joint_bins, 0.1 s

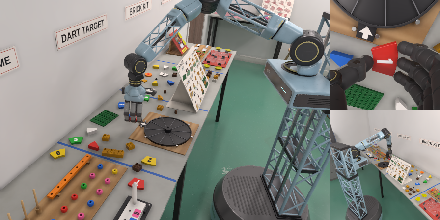R joints 23 68 44 84 -54 50 -48, 825 52 79, 0 3 -100, 8 100 3, 40, tips 0 -32 175, 30 29 178, 0 31 178, -30 28 177. Torso joints 633. Base. Camera 706 1174 826, -2 -85 -53, -100 -1 6

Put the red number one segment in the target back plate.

127 123 123 134 130 121 155 43 128 128 128 128 128 128 128 128 128 128 128 128 127 128 128 128
